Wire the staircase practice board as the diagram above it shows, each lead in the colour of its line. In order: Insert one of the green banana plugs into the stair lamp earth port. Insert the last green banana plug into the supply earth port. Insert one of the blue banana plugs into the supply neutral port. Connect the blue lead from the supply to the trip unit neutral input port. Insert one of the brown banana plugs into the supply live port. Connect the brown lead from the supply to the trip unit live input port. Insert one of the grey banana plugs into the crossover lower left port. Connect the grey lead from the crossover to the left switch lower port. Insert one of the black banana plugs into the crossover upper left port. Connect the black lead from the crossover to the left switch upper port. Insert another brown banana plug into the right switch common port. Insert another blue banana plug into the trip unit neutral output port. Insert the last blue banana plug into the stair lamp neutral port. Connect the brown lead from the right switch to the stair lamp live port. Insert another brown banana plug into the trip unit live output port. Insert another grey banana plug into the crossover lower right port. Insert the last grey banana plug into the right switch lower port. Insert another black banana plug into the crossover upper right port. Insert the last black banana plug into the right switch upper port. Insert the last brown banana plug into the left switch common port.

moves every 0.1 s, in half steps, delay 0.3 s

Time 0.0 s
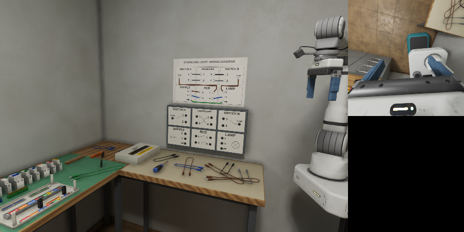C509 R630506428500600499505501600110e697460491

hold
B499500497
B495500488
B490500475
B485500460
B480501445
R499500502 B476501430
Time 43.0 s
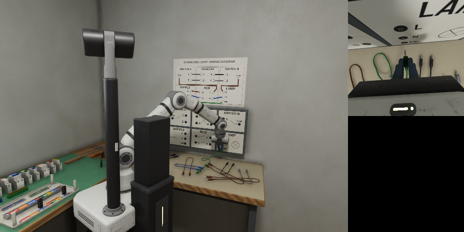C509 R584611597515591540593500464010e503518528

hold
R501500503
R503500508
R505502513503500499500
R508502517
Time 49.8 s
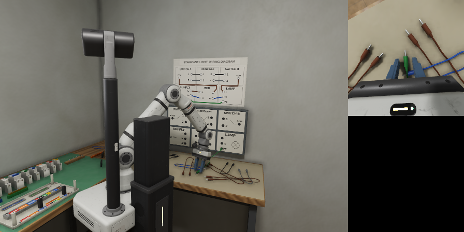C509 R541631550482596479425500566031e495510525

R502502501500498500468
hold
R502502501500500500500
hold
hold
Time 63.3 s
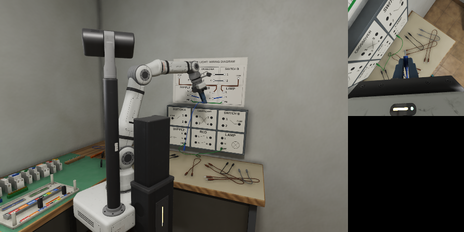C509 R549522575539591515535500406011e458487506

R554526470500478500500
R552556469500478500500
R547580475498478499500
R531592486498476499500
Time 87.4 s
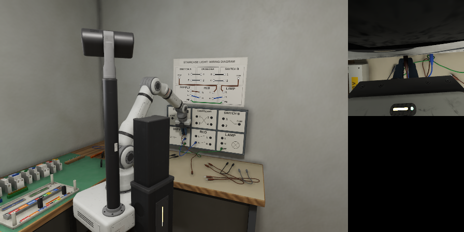C509 R521592630514591538593500464010e468500536

hold
R505500509
R502500501506500496513
R503500499503500497500
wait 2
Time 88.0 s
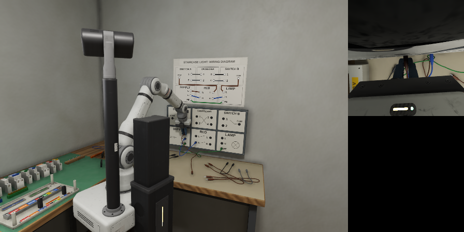C509 R521592630515591539593501464010e468500535

hold
R498500499
hold
hold
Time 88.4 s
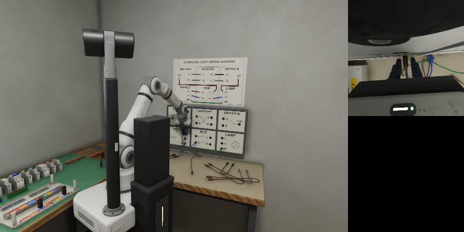C509 R522592629515590540593500464023e468499534

R497492497500500500509
R496482489499502502500
R498472477499512506500
R499468464497524512500
R502470448493542519500
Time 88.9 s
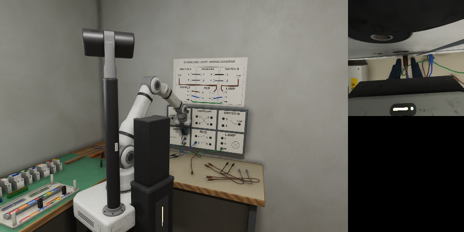C509 R522591629516590540593500464023e467499534

R505472436491558524500
R509476429488568525500
R509480425486574526500
R509486425485578524500
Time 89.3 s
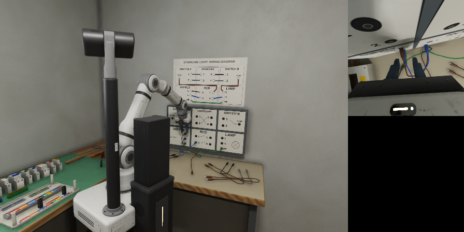C509 R521586623515592536587505452032e465496529

R510494425484580519500
R509508425484582515500
R509518425483582512500
R509524425481580509500
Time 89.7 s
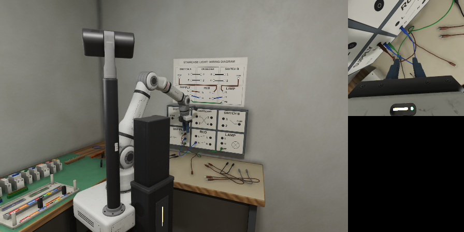C509 R523581605511598518542512410032e465493523

R511530424480580506500
R510536425480582500500
R509542425479582497500
R509554425479580493500
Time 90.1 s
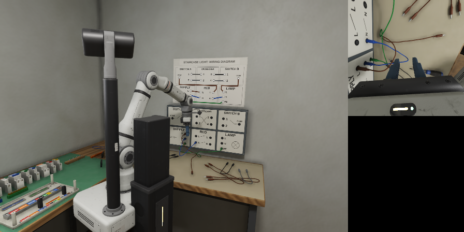C509 R525584589507600500481501402032e466493521

R509566425478578490500
R509572425477578487500
R508576426477578483500
R509578434478570481500
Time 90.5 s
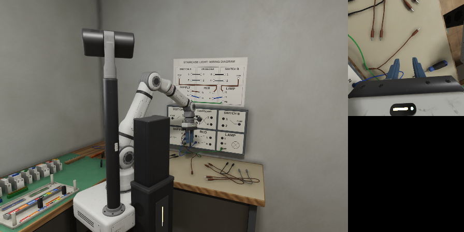C509 R528594572503598482428489431032e470494521

R507576442480560482500
R505568456484544486500
R504558473490528489500
R500540487
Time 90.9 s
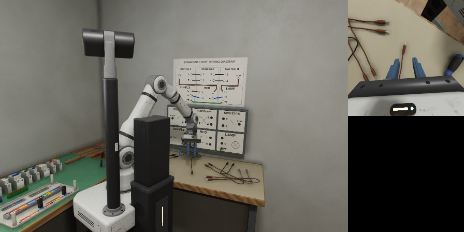C509 R530610556499594465402492483032e477499525

R499524497
R500510500500500500500
hold
hold
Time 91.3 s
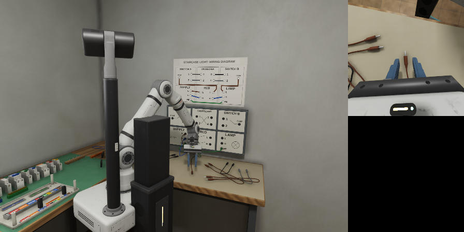C509 R531623549497591458400500507032e484504529

hold
R500504500
R500510500
R503520499503500499500
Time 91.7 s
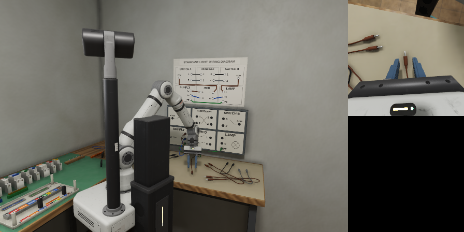C509 R531624549497591458400500507032e485505530

R503526499
R501526498
R500522500
R500516500
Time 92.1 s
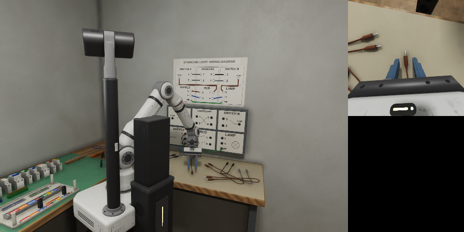C509 R531628549497591459400500507032e486505530

R500512500
hold
hold
R499500502500500500468
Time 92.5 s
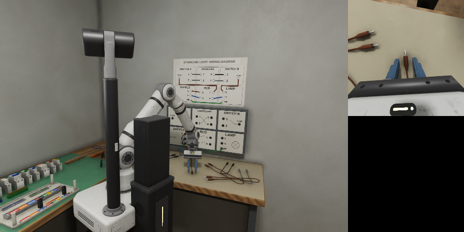C509 R531632549497591459400500507032e488508532

hold
hold
hold
hold
hold
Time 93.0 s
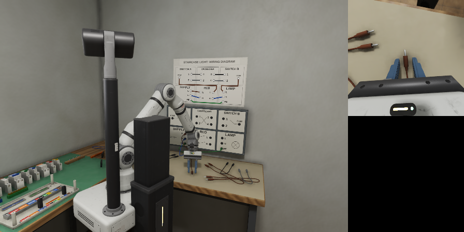C509 R531632549497591459400500507026e488508532

hold
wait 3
R500494500
R500484500
R501470503501494503500
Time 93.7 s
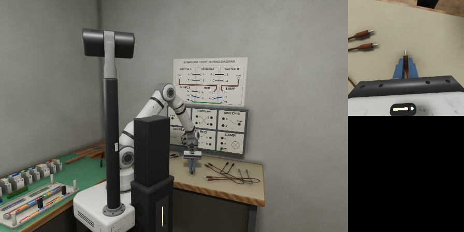C509 R531632549497591459400500507010e488508532

R500460509505486504500
R501456522511472510500
R502458534515456516500
R506464545518442517500
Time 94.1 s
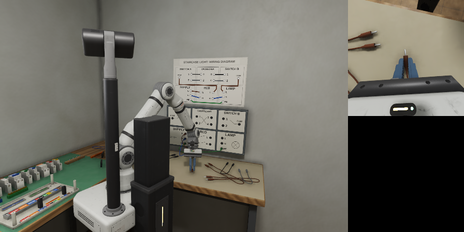C509 R531628550497591459400499504010e486506531

R507470552521432516500
R505472555522428515500
R503472554520426514500
R505470555519424511500
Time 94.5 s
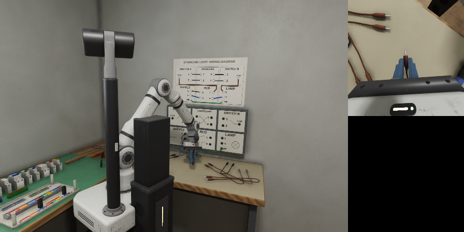C509 R532619558500595470406490467010e481502528

R505470555521422507500
R505472555521422503500
R505470555518422499500
R505470555517424497500
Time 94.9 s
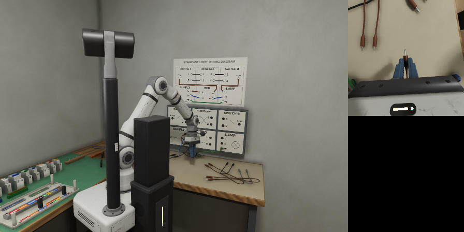C509 R533613570504599486440491420010e478499526

R505470555516424494500
R505470555516422490500
R503470554517422488500
R504470553514424484500
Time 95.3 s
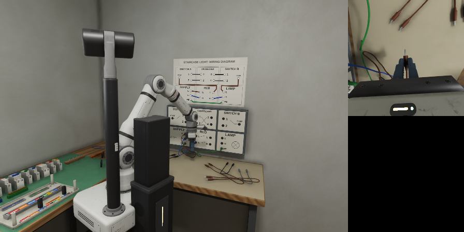C509 R534606582508600504494504400010e475497524

R506468554514424480500
R505468555513424477500
R505468555512428475500
R508474554511438476500
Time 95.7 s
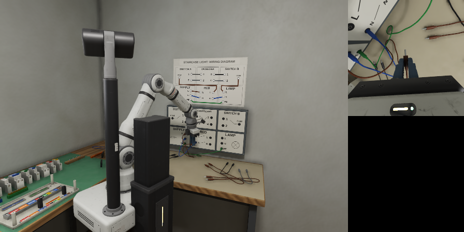C509 R535600594512597520551512415010e473496524

R511482553507448479500
R512492550505464485500
R511500543504480491500
R509504528
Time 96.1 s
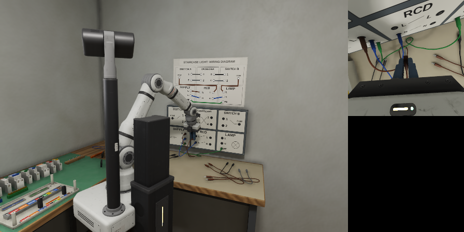C509 R536593606514593535587505451010e472496524

R508504517
R503502508
hold
hold
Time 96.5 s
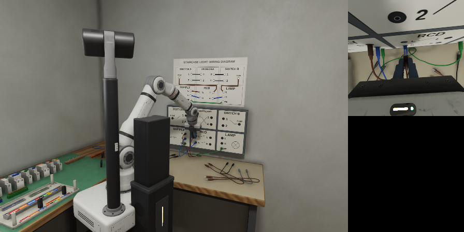C509 R539593614515591539593500463010e474498528

hold
R502500505
R502500510501498498500
R505502513
R506502516500498500500
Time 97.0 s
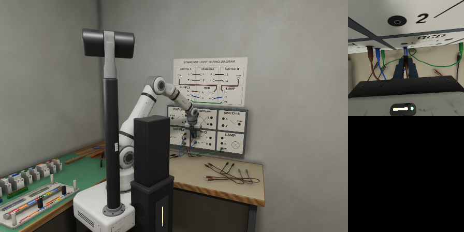C509 R539594615515591539593501463010e475499529

R507500519
R507498519
R507498519
R509502519
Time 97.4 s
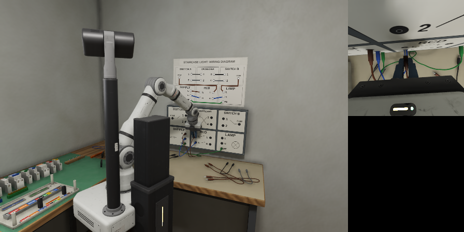C509 R540594617515591540593500464010e476500531

R507502519
R509502519
R509502519
R509500519
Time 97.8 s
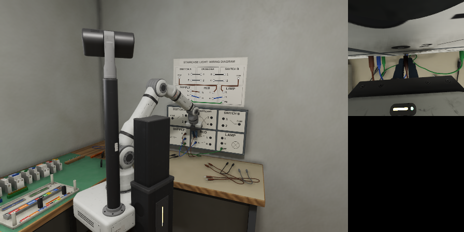C509 R541594621515591539594500465010e477502533

hold
hold
R505500509
R500502500505500498513
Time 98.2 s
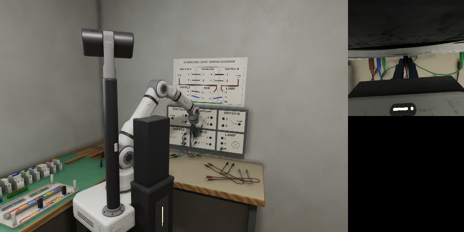C509 R541594622514591538594500465010e478504535

R499502497
hold
hold
hold
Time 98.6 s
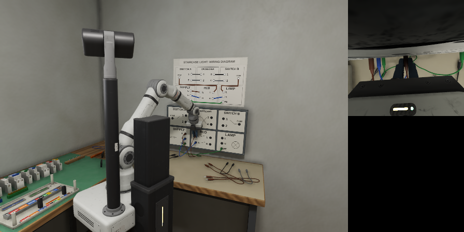C509 R541594622514591539594500465010e478503534

R500498500
hold
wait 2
R500492496500498500509
R498482490
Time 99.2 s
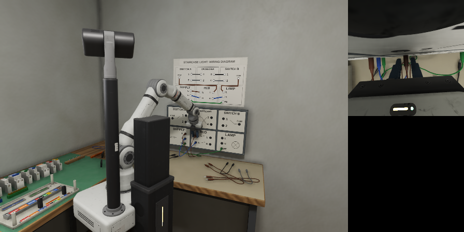C509 R541594622515591540594501465023e477503533

R499468482503498499500
R504458473506494501500
R521466459505492503500
R543480445503492503500
R566504434500494504500
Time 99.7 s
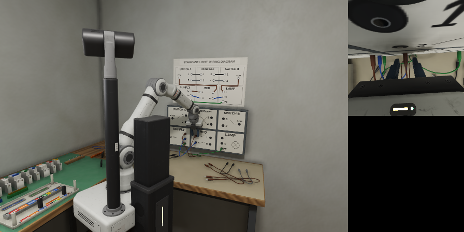C509 R541590620514590541594500466032e476501531

R581522425497496503500
R589532422493498501500
R590536425493498501500
R589538427
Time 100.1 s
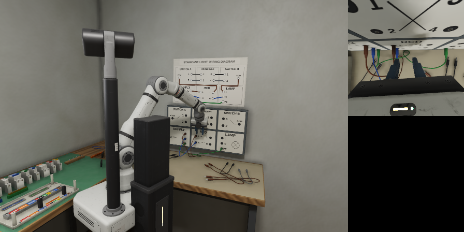C509 R550586608510589544596504471032e479499524

R592540430498498499500
R595542434
R596544436499498497500
R595546438
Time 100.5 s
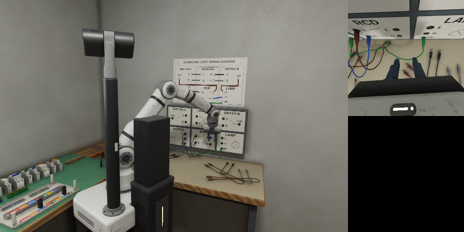C509 R570593592508591541596504473032e492505521

R595546438502498496500
R597546439502496496500
R594546440
R585548445502498496500
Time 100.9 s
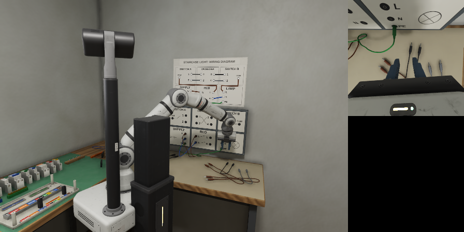C509 R591603577508591540597502475032e506516518

R573550452
R553548467
R533544480
R515532492501500498500
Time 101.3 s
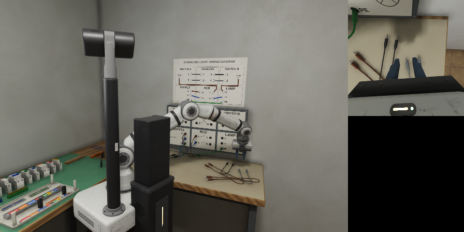C509 R611613565509590542597501477032e521532513

R503520497
R499510502
hold
hold
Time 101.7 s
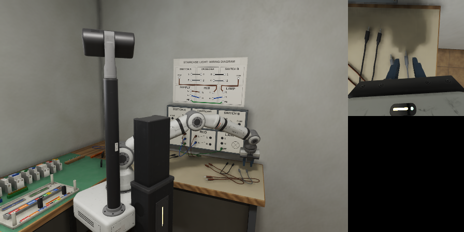C509 R620623559509590542597500477032e528543511

hold
hold
R500504500
R500510500
R500518500498498499500
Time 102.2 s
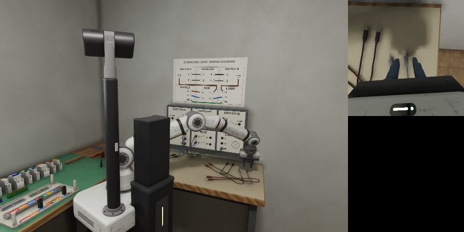C509 R620624559510590542597500477032e528544511

R499524502
R499526502
R500524500
R500516500
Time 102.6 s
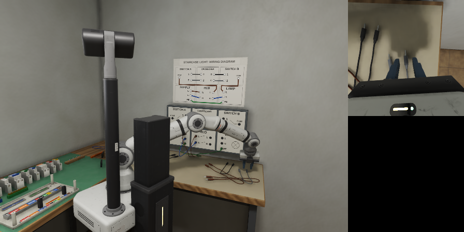C509 R620627559510590542598500478032e528545511

R500510500
hold
hold
R498500499500500500468
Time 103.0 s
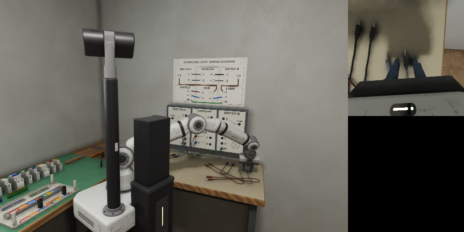C509 R620631560510590542598500478032e529547512

hold
R500500500
hold
hold
hold
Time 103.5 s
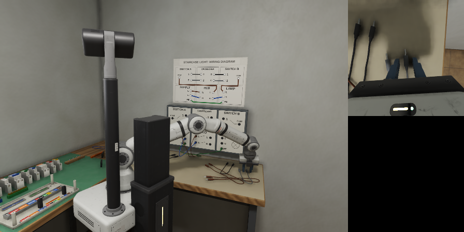C509 R619632559510590542598500478031e529547512

hold
hold
hold
hold
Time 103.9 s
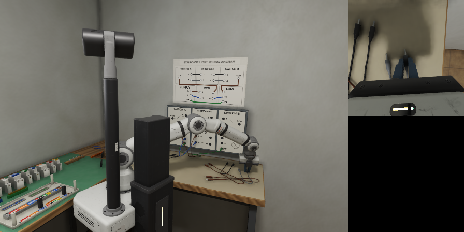C509 R620632559510590542598500478011e529547512

R500494500
R500488500
R498476499
R497464497499504502500
R494446493499508502500
R493432490500512500500
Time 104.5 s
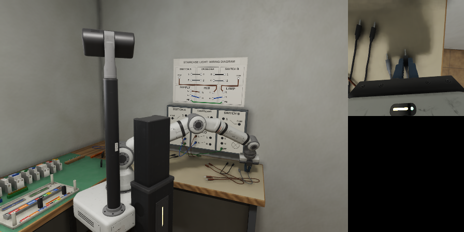C509 R620630559510590542598500478010e529547512

R492412485498518499500
R489398482497522501500
R485386480500526500500
R484380482501530498500
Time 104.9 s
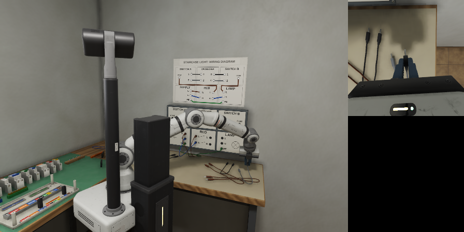C509 R618618558512590541596500471010e526539511

R482376487502530496500
R483376494502530496500
R483376499503528495500
R484374506504526491500
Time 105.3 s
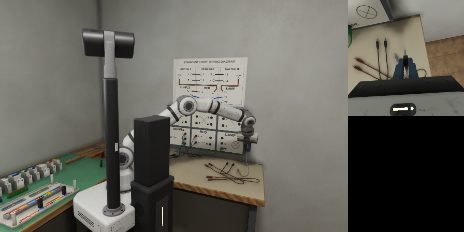C509 R615592553521590537588499452010e516523508

R481376513505524489500
R475382517506522492500
R464396521505516494500
R449408525503512493500
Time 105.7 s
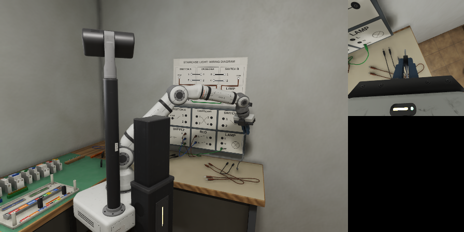C509 R612565554534588534575497434010e504510507

R431426530
R418442530
R403460532499496502500
R389472535497492505500
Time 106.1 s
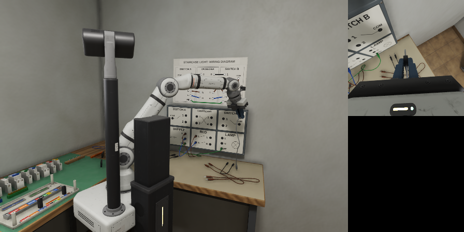C509 R602543559543584533567495426010e492500507

R379480537497490507500
R377484538497488507500
R375486537497488507500
R375488537497486507500
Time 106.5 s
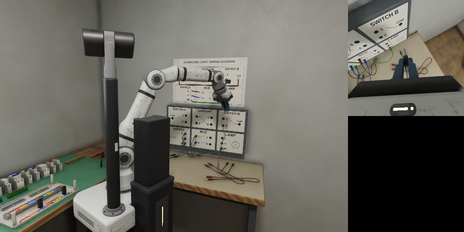C509 R580534566540585533569495428010e475492505

R377490538496486509500
R379492537496486509500
R393504532497486507500
R405520529497484505500
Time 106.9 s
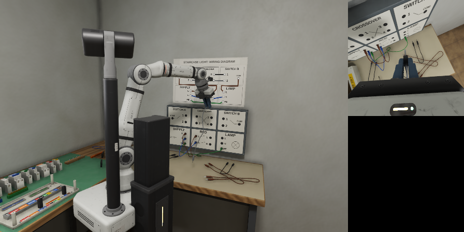C509 R552532574533588534576497435010e458486501

R427538528500482504500
R448552531500482504500
R476566537498484504500
R500576544499484502500
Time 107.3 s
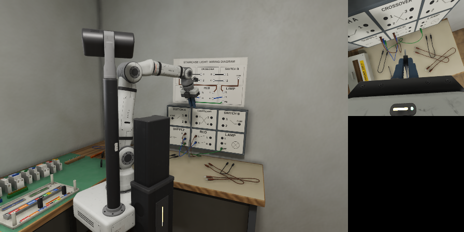C509 R530534580525590535583499444010e447484496

R519580555500484500500
R532576563502486501500
R540568571502490501500
R542556575501492498500
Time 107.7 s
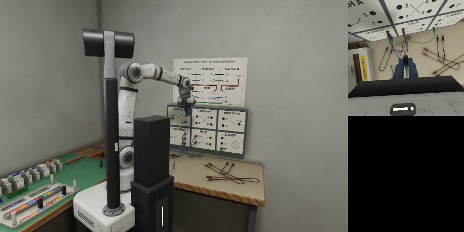C509 R526549589519591537589500455010e449484499

R535544567501494498500
R530534558503496499500
R523522546
R515512534500498500500
